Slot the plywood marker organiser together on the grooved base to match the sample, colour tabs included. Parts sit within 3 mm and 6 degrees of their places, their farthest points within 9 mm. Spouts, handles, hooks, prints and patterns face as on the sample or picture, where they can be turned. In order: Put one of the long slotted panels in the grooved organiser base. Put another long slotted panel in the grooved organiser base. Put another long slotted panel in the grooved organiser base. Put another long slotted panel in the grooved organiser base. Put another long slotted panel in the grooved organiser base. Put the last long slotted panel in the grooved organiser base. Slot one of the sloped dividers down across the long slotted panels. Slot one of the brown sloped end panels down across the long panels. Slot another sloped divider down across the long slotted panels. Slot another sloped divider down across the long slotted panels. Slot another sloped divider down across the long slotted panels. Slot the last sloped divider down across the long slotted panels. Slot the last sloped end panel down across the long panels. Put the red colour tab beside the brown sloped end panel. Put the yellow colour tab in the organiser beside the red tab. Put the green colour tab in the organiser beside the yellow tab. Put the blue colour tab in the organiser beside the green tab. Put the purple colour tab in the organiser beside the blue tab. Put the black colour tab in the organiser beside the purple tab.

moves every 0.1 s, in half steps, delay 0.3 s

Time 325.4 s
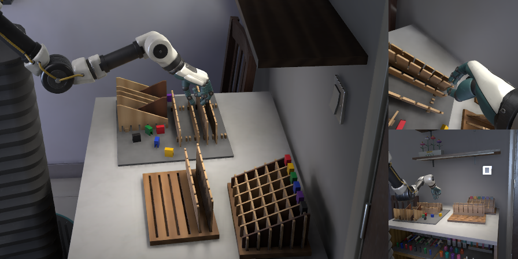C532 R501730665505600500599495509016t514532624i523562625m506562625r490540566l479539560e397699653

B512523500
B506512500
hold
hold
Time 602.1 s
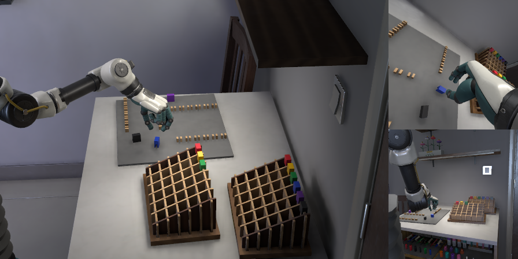C532 R468748649504600499599496490025t515527624i523567626m506566625r490540566l478539559e375705606

hold
hold
hold
R496518498
R496540498500498498500
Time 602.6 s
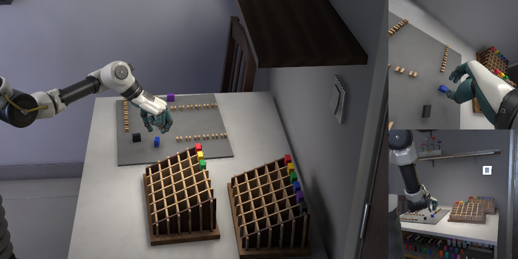C532 R468749649504600500599496490025t515527624i523567626m506566625r490540566l478539559e375705606

R496546498
R498536498
R498518500
hold
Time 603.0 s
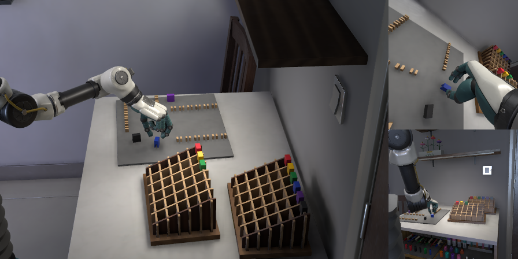C532 R468756649504600499600496491025t515527624i523567626m506566625r490540566l478539559e374705606

R496496500
hold
Rt500504500i500495500m500496500
R498498500
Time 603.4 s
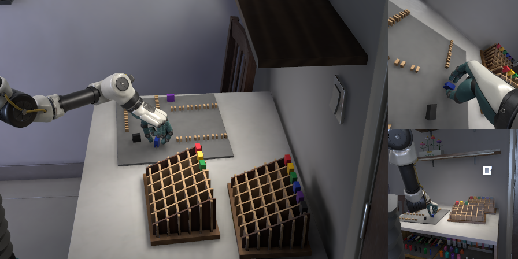C532 R468759649505600500600495491025t515527624i523567626m506566625r490540566l478539559e374705606

Rt500504500i500494499m500496500
R498498500t500504500i500494499m500496500
R498498500i500495500m500496500
R498500500t500503500m500496500
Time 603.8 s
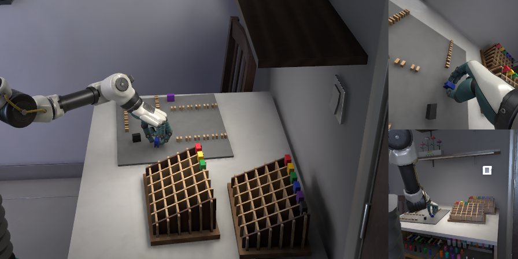C532 R468759649505600500600495491017t515530624i523562625m506563625r490540566l478539559e374705606

Rt500499500i500501500m500496500
Ri500502500m500496500
R498500500t500506499i500496499m500498499r500500499
R498498500t501514496i499492498m500497498r500500497l501501498
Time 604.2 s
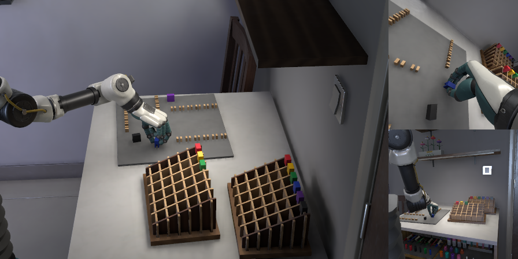C532 R468759649505600500600495491012t515532624i524558626m506559625r490540566l478539559e374705607

R498494500t502519494i498490497m500495497
R496484500t502517494r500500497l501501497
R496474500m499493497r500500497
R498464498i499491497l500500498
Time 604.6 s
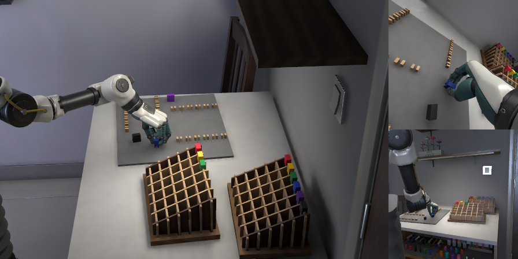C532 R468760649505600500600495491009t515534624i524557625m506558625r490541564l479540558e374705607

R498458498r500500497l500500498
R498454500
R498456500i498490497r500500497l500501498
R498470500
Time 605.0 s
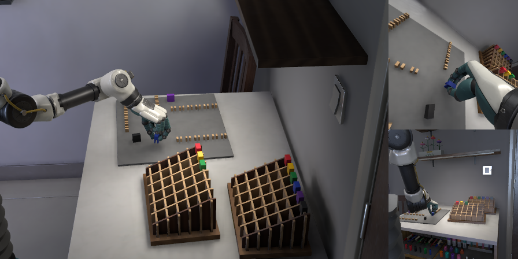C532 R468753649505600500600495491009t515534624i524558626m506558625r490540561l479540555e374705606

Rt502516495r500501497l500501498
hold
hold
R509482478500498500500m500493497r499501499l500501498
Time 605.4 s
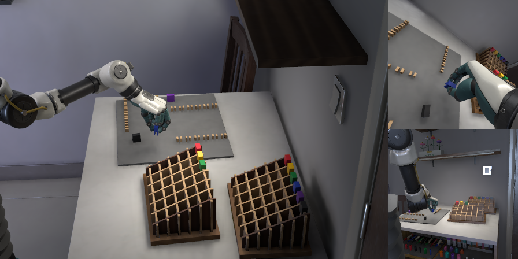C532 R468748649505600500600495491009t515534624i524557626m506558625r490541558l478541553e375705605

R520468453500496500500
R533454429500494500500
R539446416500492500500
R542442410500490500500
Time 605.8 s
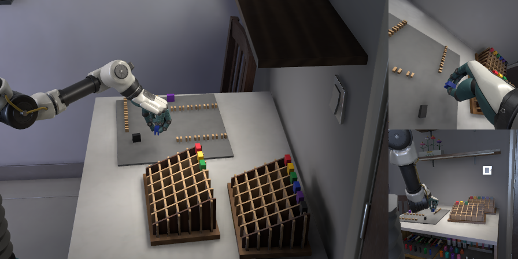C532 R470745644505600500600495493009t515534624i524557626m506558625r490542556l478542551e377705601

R540444412502490500500
R542444410502492498500
R542448410500492498500
R544456406500492500500
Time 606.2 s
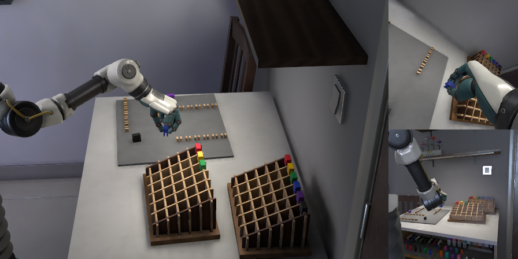C532 R479735626505600500600495499009t515534624i524557626m506558625r490542556l478542551e385701583

R546466402500490500500
R548476400500490500500
R546482400502492500500
R548486400502492498500
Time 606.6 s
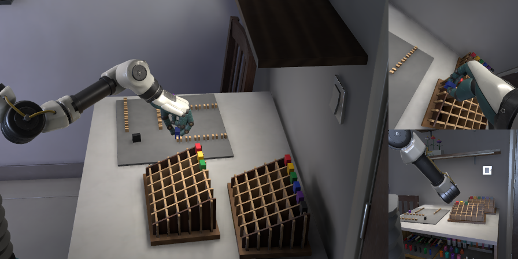C532 R489726606505600501600495506009t515534624i524557626m506558625r490542556l478542551e393690563

R546490400500490498500
R544500404500490500500
R540512412500492500500
R526526447
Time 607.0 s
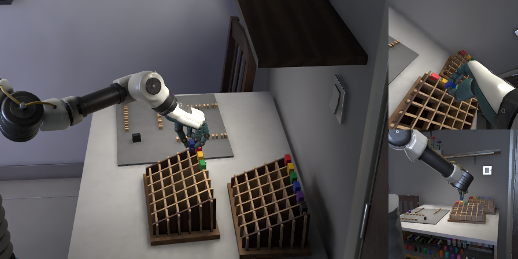C532 R499724585505600502599495512009t515534624i524557626m506558625r490542556l478542551e397677550

R509532478500498498500
R498522498
R496506500
hold
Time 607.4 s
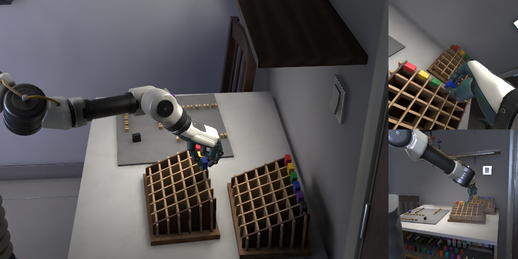C532 R506729572505600503598495516009t515534624i524557626m506558625r490542556l478542551e400675552

hold
R496496502
hold
hold
hold
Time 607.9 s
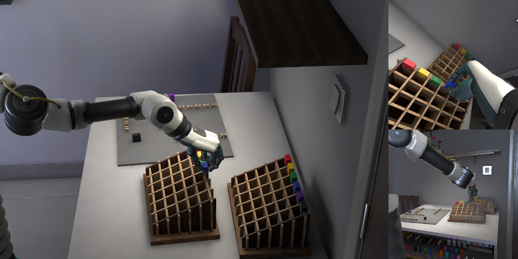C532 R506731572505600502598494517009t515534624i524557626m506558625r490542556l478542551e399676552

hold
Rt504516495i498490496r500501500
R494496500
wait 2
R496494500
